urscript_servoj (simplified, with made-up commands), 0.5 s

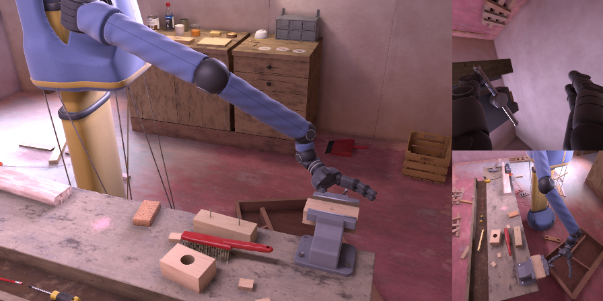R joints 74 16 -123 47 -49 -62 104, 1089 -430 889, 62 -73 -28, 78 56 26, 152, tips 0 -99 173, 15 90 178, -15 91 178. Torso joints 879. Camera 962 -1670 1775, -21 85 -49, 97 22 -3
servoj([1.2902, 0.2843, -2.1456, 0.8171, -0.8623, -1.0860, 1.8139])
rq_move(0)
set_thumb([0.000, -0.099, 0.173])
set_index([0.015, 0.090, 0.178])
set_middle([-0.015, 0.091, 0.178])
set_torso([0.879])

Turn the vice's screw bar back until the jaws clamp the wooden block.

servoj([1.2725, 0.2416, -2.1680, 0.7022, -0.7801, -1.0154, 1.7431])
set_thumb([0.000, -0.084, 0.180])
set_index([0.015, 0.091, 0.178])
set_middle([-0.015, 0.090, 0.178])
